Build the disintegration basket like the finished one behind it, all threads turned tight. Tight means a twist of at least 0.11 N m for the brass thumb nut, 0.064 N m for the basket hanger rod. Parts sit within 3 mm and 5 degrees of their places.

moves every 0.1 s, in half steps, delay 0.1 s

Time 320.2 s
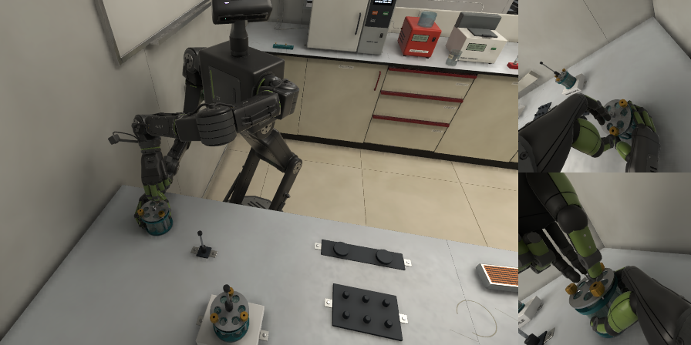C544 R419702395543537418415487449071t515510624i521602625m504590626r487593622l473593608e425697523 L422678405500600501479499598026t516473624i524433626m507433625r490460566l479461559e481605396

L550482458500542500500
L564492447500556500500
L570494441500562500500
L571494440499564502500e643494463
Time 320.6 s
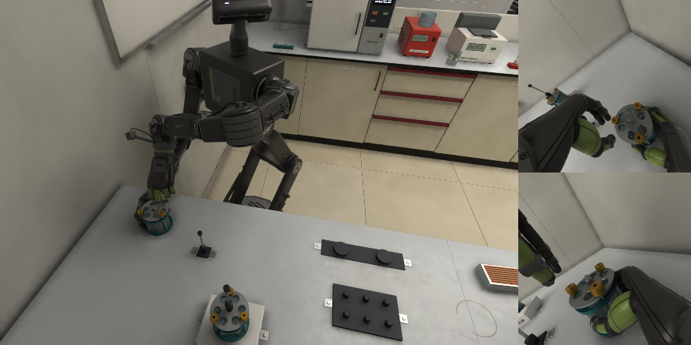C544 R419702395543537418415487449071t515510624i521602625m504590626r487593622l473593608e424698523 L435675394500600501518499598026t516473624i524433626m507433625r490460566l479461559e504601386

L571494440499566502500e653500476
Ri501487503 L572492441498566499500
L571492443498564499500
L567494444500560500500
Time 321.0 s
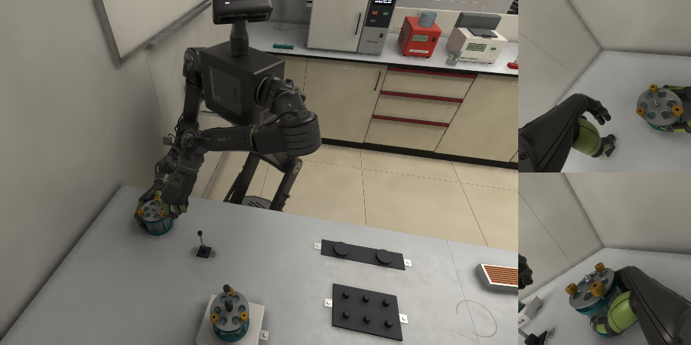C544 R419702395543537418415487449071t515510624i521602625m504590626r487593622l473593608e424697523 L450674380500600501563499578026t516473624i524433626m507433625r490460566l479461559e538603383

L562496447500556500500
Rm499491499 L552494455499548502500e581534523
L539498465499538502500e561528518
L524512481498524499500
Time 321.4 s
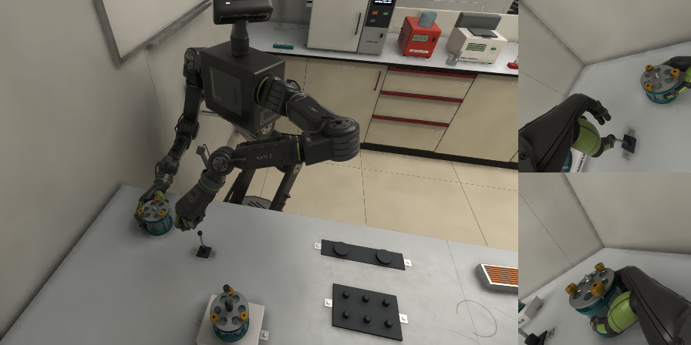C544 R419702395543537418415487449071t515510624i521602625m504590626r487593622l473593608e424697523 L462674370499600501586500550026t516473624i524433626m507433625r490460566l479461559e557610388

L511520494498512499500
Rr501496500 L503516500
hold
hold
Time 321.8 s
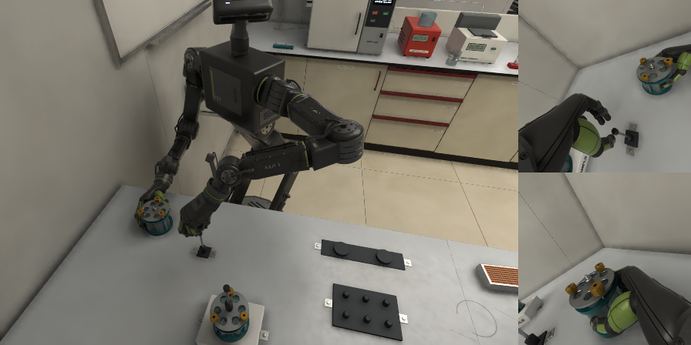C544 R419702395543537418415487449071t515510624i521602625m504590626r488593622l473593608e424697523 L463677369500600501589500546026t516473624i524433626m507433625r490460566l479461559e558612388

Rr500496500
hold
hold
L499496504
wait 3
L499498504
hold
hold
Ri501488503 L500512506
L502526507
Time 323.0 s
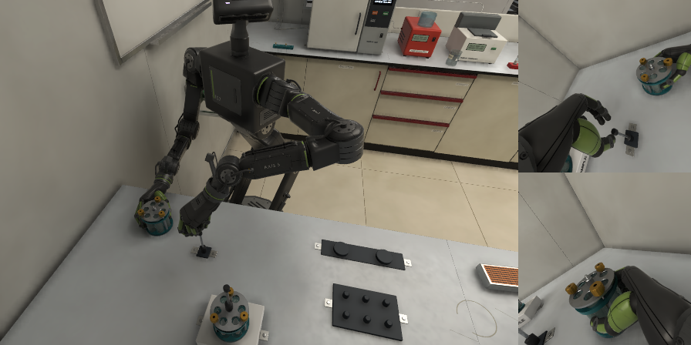C544 R420702395543537418415487449071t515510624i521602625m504590626r487593622l473593608e424697523 L463677369500600500589500546026t516473624i524433626m507433625r490460566l479461559e558612388

L502526507
L500520506498498499500
L499510504
Rt499525497 L500502503500500500500
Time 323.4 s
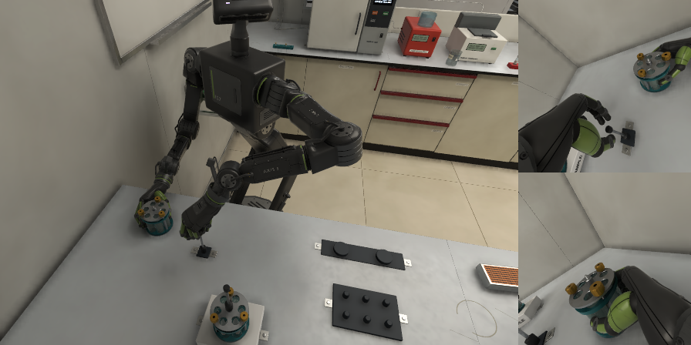C544 R420702395543537418415487449071t515510624i521603625m504590626r487593622l473593608e424697523 L463683370501600500588499547026t516473624i524433626m507433625r490460566l479461559e557613388

hold
L500496503
hold
hold
hold
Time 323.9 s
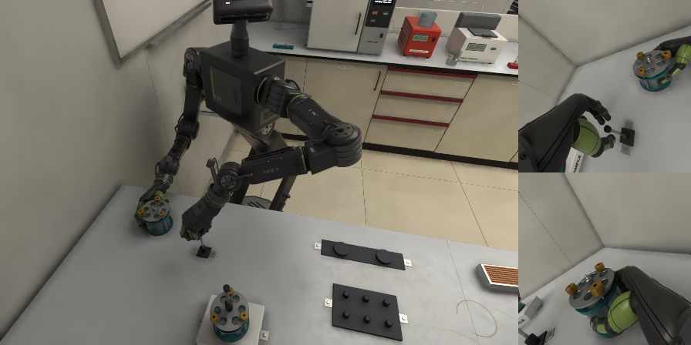C544 R419702395543537418415487449071t515510624i521603625m504590626r487593622l473593608e424697523 L463683370500600500589500546026t516473624i524433626m507433625r490460566l479461559e557613388

Lt499496500i500506500m500505500
hold
Lt500496500i500506500m500505500
Lt500496500i500507500m500505500
Li500506500m500505500
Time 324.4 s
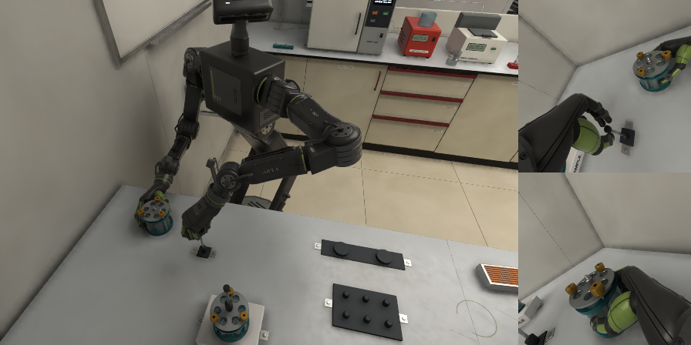C544 R419702395543537418415487449071t515510624i521603625m504590626r487593622l473593608e424697523 L463683370500600500589500546015t515469624i524440626m507439625r490460566l479461559e557613388

Lt500496500m500505500
Lt500496500m500504500
Lt500500499i500502500m500501500
Lt500496499i499504499m499502499
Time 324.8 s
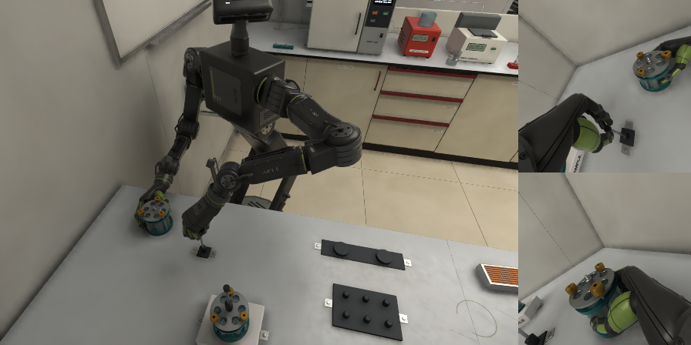C544 R419702395543537418415487449071t515510624i521603625m504590626r487593622l473593608e424697523 L463683370500600500589500546008t515467624i524444626m507442626r490460566l479461559e557613388

Lt501492497i499506498m499504497r500500497l500500498
L500494503t501490498
L500482503t501493498i499503499m500503499r500500497l501500497
L500472503t501493498i499503499m500503499r500500497
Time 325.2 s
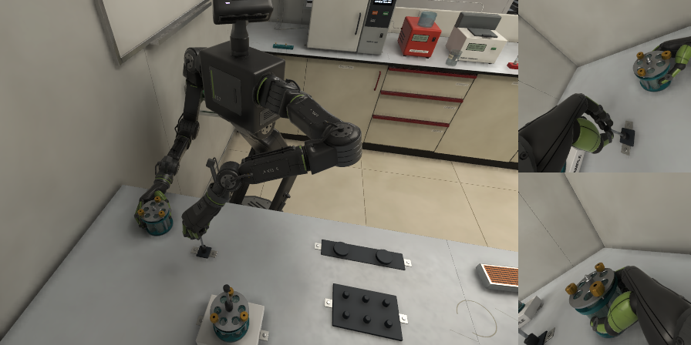C544 R419702395543537418415487449071t515510624i521603625m504590626r487593622l473593608e424697523 L463682370500600500589500546006t515465624i524446626m506443625r490460563l479461557e558613388

L500468503i499504499r500500497l501500498
L496466505500496500500t500493498r500500497l500500498
L489464509500484500500
Ri502487503 L480464517500472500500r500499497l500500498
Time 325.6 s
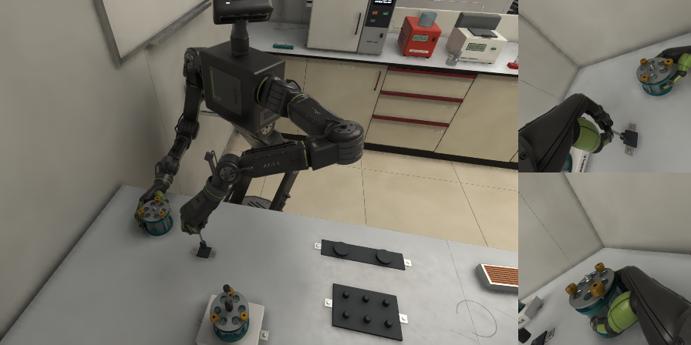C544 R420702395543537418415487449071t515510624i521603625m504590626r487593622l473593608e424697523 L462675370500600500586500551006t515465624i524445626m506443625r491460560l479461554e558611388

L470462522500458500500e458470487
Rm500492499 L463458524500448500500e437460485
Ri501487503 L458456527500442500500t501492498i499505498m500504498r499499499l500499499e421458484
L455454530500436500500t501491498m500505498r499499499l500499499e404454488
